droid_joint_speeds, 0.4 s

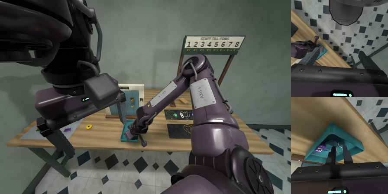R joints -54 133 21 123 -26 -28 146, 491 -255 31, 54 1 -84, -3 100 0, 19. L joints 170 3 -111 99 -46 76 -156, 295 -77 415, 0 0 -100, 0 100 0, 110. Torso joints 598. Base. Head -42 34. Camera 120 -61 607, 62 -55 -56, -67 -74 0

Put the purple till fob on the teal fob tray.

[0.00, 0.00, 0.00, 0.00, 0.00, 0.00, 0.00, 0.69, 0.00, 0.00, 0.00, 0.00, 0.00, 0.00, 0.00, 0.00, 0.000, 0.000, 0.000, 0.000, 0.00, 0.00]
